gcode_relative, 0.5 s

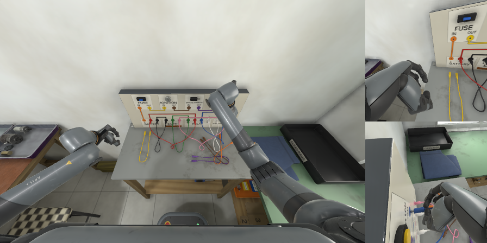R 643 -244 187, 56 19 -80, -44 -75 -49, 0, tips 15 39 108, 25 54 109, 6 44 66, -13 42 58. L 469 330 167, 13 -36 -92, -81 -57 11, 10, tips 17 -28 108, 26 -65 109, 6 -44 75, -13 -40 67. Base. Head 0 49. Camera 128 0 699, 66 0 -75, 0 -100 0

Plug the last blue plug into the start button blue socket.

T1 G91 G1 X0.5 Y-0.2 Z2.5 A0.0 B-0.3 C-0.2 S0.0
T1 M100 (thumb) 0.3 2.3 -2.2
T1 M100 (index) 0.0 -2.8 -2.0
T1 M100 (middle) 0.0 1.0 -1.8
T2 G91 G1 X0.0 Y0.0 Z0.0 A0.0 B0.0 C0.0 S10.2
